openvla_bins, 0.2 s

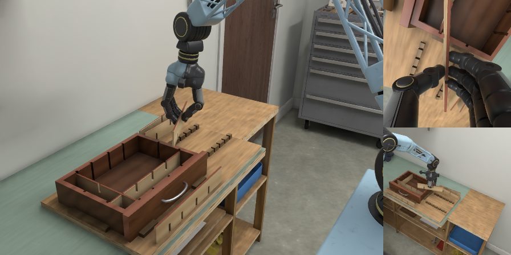R -35 -42 1232, -13 88 45, -97 -20 10, 0, tips 0 -14 175, 30 9 178, 0 9 178, -30 10 178. Base. Camera 700, 1 -89 -45

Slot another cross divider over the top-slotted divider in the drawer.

111 137 110 127 101 115 0 128 128 128 128 128 128 128 128 128 128 128 128 128 128 128
